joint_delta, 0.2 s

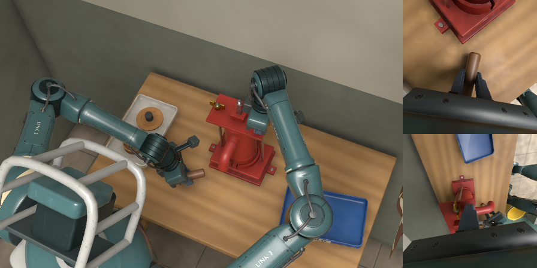R joints 95 20 -76 72 -85 103 128, 530 -77 270, -4 10 -99, -96 -27 1, 0. L joints 78 39 -103 117 -120 64 45, 406 82 33, 22 -20 -95, -66 -75 0, 24. Torso joints 248. Base. Camera -92 -484 1532, 36 35 -86, 58 -81 -9

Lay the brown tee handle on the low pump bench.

R498500499499498496497500 L486496495490485492505476 B500500500
